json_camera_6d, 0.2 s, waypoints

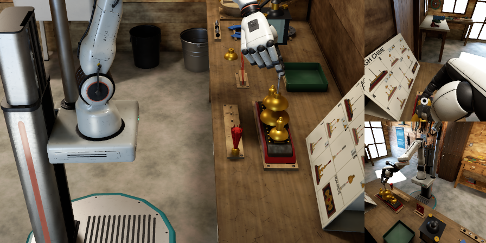R 317 -171 1623, 50 77 39, -19 54 -82, 1, tips 21 51 176, 22 82 178, 9 64 89, -15 60 80, -31 59 72. Base. Camera 1040, -1 -82 -57
{"arm": {"position": [0.317, -0.171, 1.623], "rotation": [0.845, -0.333, -0.418, -0.192, 0.540, -0.819], "gripper": 0.001, "thumb": [0.021, 0.051, 0.176], "index": [0.022, 0.082, 0.178], "middle": [0.009, 0.064, 0.089], "ring": [-0.015, 0.060, 0.080], "little": [-0.031, 0.059, 0.072]}, "base": [0.000, 0.000, 0.000]}

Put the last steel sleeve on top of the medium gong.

{"arm": {"position": [0.317, -0.167, 1.626], "rotation": [0.845, -0.334, -0.417, -0.191, 0.541, -0.819], "gripper": 0.001, "thumb": [0.022, 0.065, 0.172], "index": [0.024, 0.068, 0.173], "middle": [0.009, 0.064, 0.089], "ring": [-0.014, 0.060, 0.080], "little": [-0.030, 0.059, 0.073]}, "base": [0.000, 0.000, 0.000]}
